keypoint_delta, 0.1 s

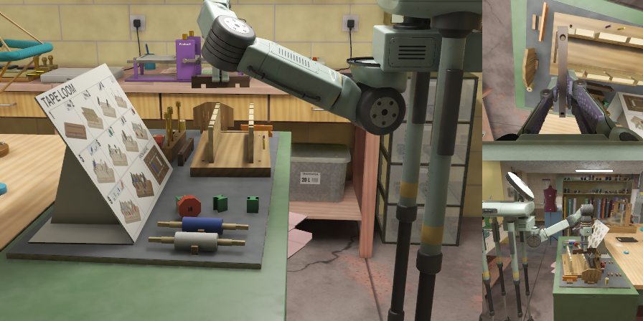R -59 240 1582, -1 100 1, 11 1 -99, 12. Base. Camera 1306, 0 29 96, 100 0 0

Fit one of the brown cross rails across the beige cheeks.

R528511493507500496500500505 B500500500
